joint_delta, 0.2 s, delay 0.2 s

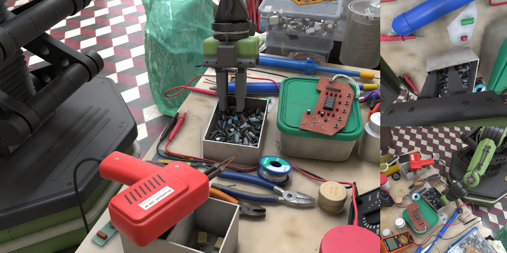R joints -27 115 2 25 26 38 94, 473 115 40, 13 -31 -94, 99 11 10, 22. Torso joints 17. Camera 664 -508 494, -32 72 -61, 92 38 -4

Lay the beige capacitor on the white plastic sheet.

R499503496495497505501489
